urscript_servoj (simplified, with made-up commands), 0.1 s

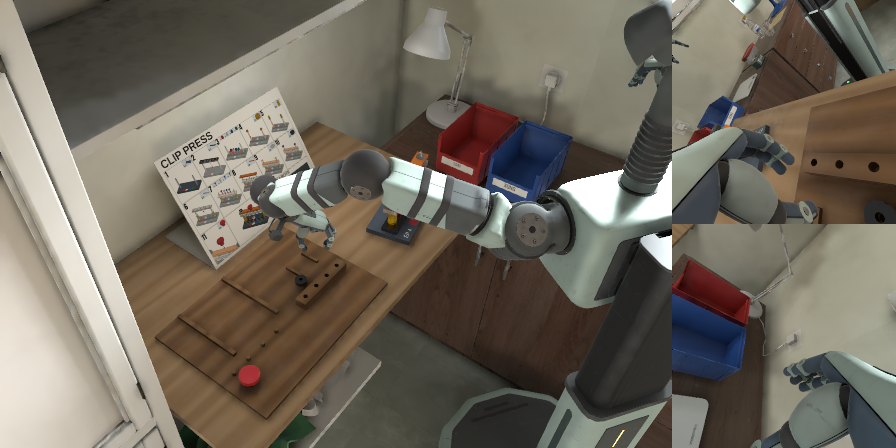R joints 171 67 44 117 79 -12 -45, 427 -348 318, 0 0 -100, 100 0 0, 81, tips 13 -10 103, 18 89 104, 3 90 105, -11 90 102. L joints 134 55 -26 65 -41 -79 -111, 372 519 103, 1 -1 -100, 8 100 -1, 39, tips 13 -14 104, 20 -65 105, 5 -66 105, -9 -34 55. Torso joints 754. Base. Camera -574 757 1091, 70 -21 -69, -30 -96 0
right: servoj([2.9821, 1.1740, 0.7731, 2.0461, 1.3809, -0.2072, -0.7926])
right: rq_move(0)
right: set_thumb([0.013, -0.010, 0.103])
right: set_index([0.018, 0.089, 0.104])
right: set_middle([0.003, 0.090, 0.105])
right: set_ring([-0.011, 0.090, 0.102])
left: servoj([2.3335, 0.9627, -0.4515, 1.1306, -0.7181, -1.3790, -1.9385])
left: rq_move(131)
left: set_thumb([0.013, -0.014, 0.104])
left: set_index([0.020, -0.065, 0.105])
left: set_middle([0.005, -0.066, 0.105])
left: set_ring([-0.009, -0.034, 0.055])
set_torso([0.754])
set_base([0.000, 0.000, 0.0000])

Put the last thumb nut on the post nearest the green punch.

right: servoj([2.9802, 1.1727, 0.7727, 2.0445, 1.3796, -0.2066, -0.7933])
left: servoj([2.3580, 1.0719, -0.4680, 1.0702, -0.6607, -1.3282, -1.8764])
left: set_thumb([0.013, -0.013, 0.104])
set_base([0.000, 0.000, 0.0001])
